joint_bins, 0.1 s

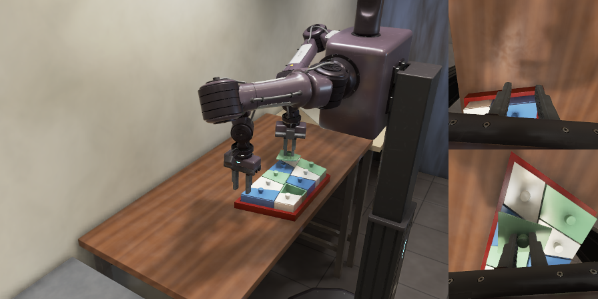R joints 86 29 -112 123 -72 -17 68, 307 -84 967, 0 0 -100, -91 -41 0, 17. L joints 99 64 -126 131 -66 -15 63, 312 244 982, 0 0 -100, 100 1 0, 36. Torso joints 869. Base. Camera -308 1244 1739, 50 -73 -46, -83 -56 -1

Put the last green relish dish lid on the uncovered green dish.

129 110 127 126 128 128 147 25 125 142 133 122 125 129 111 83 129 128 128 128
